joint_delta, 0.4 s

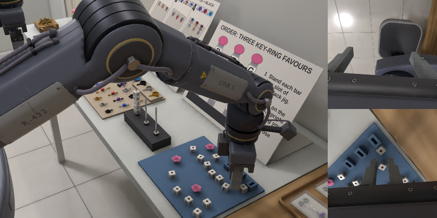R joints -2 62 -5 63 -18 57 40, 617 -196 41, 0 0 -100, -50 -87 0, 20. L joints -15 -10 -2 132 -22 64 24, 262 217 230, 0 0 -100, 0 -100 0, 110. Torso joints 531. Base. Camera 230 -654 615, 35 75 -56, 91 -42 0

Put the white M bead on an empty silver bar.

R538512564457439536191500
